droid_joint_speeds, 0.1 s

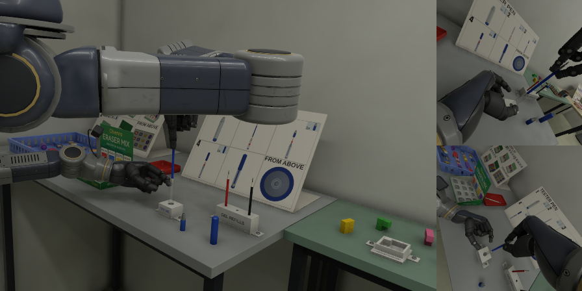R joints 31 93 -85 97 73 -57 31, 523 -3 1051, 7 6 -100, 76 65 9, 0, tips 15 39 125, 16 55 126, 6 45 65, -10 42 57, -22 42 52. L joints 70 23 -88 93 83 -30 19, 521 36 930, 12 -96 -26, -99 -12 0, 22, tips 15 -21 124, 15 -72 125, 7 -44 74, -10 -40 66, -22 -39 59. Torso joints 591. Base. Camera -91 -660 1248, 75 63 -22, 65 -75 8

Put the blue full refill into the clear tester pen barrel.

[-0.03, -0.16, -0.12, -0.04, -0.14, 0.07, 0.00, 1.00, 0.000, 0.000, 0.000, 0.000, 0.000, 0.000, 0.000, 0.000, 0.000, 0.000, 0.000, 0.000, 0.000, 0.000, 0.000, 0.00, 0.00, 0.00, 0.00, 0.00, 0.00, 0.00, 0.77, 0.000, 0.000, 0.000, 0.000, 0.000, 0.000, 0.000, 0.000, 0.000, 0.000, 0.000, 0.000, 0.000, 0.000, 0.000, 0.000, 0.000, 0.000, 0.00]
